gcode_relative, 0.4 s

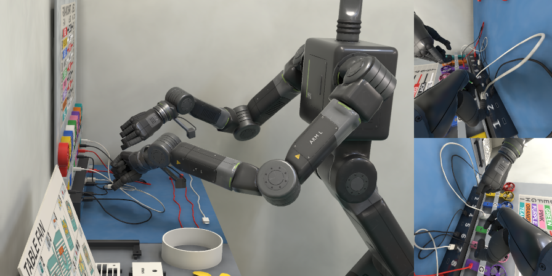R 592 -161 144, 72 -26 -65, 34 94 0, 14, tips 17 27 106, 17 67 108, 7 43 75, -9 40 66, -21 39 60. L 625 12 75, 76 -3 -65, 4 100 0, 6, tips 15 -32 107, 19 -59 107, 6 -46 63, -10 -43 55, -22 -42 50. Base. Camera 610 1598 601, -15 -96 -23, -99 14 6

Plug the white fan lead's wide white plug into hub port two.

T1 G91 G1 X0.5 Y-0.4 Z0.3 A-0.1 B0.0 C-0.4 S14.2
T2 G91 G1 X36.5 Y-0.1 Z-43.3 A0.0 B-0.3 C0.0 S0.0
T2 M100 (thumb) 0.9 -1.1 -1.0
T2 M100 (index) 0.3 1.0 -1.0
